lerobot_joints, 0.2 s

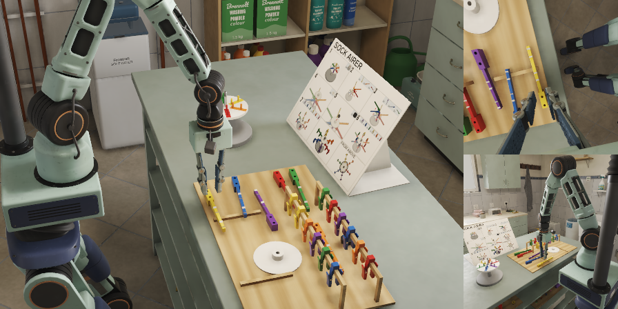R joints -23 23 -29 132 23 30 66, 380 -18 933, 0 0 -100, -100 -1 0, 24. Torso joints 408. Base. Camera 29 -1404 1980, 23 80 -55, 96 -28 0
{"j1.pos": -23.1, "j2.pos": 23.1, "j3.pos": -29.0, "j4.pos": 131.8, "j5.pos": 22.5, "j6.pos": 29.7, "j7.pos": 65.8, "grip.pos": 18, "t1.pos": 407.8, "forward.pos": 0.0, "left.pos": 0.0, "turn_left.pos": 0.0}

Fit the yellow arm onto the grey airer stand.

{"j1.pos": -18.2, "j2.pos": 27.8, "j3.pos": -24.6, "j4.pos": 131.7, "j5.pos": 26.9, "j6.pos": 25.2, "j7.pos": 60.7, "grip.pos": 18, "t1.pos": 407.8, "forward.pos": -0.1, "left.pos": 0.0, "turn_left.pos": 0.0}
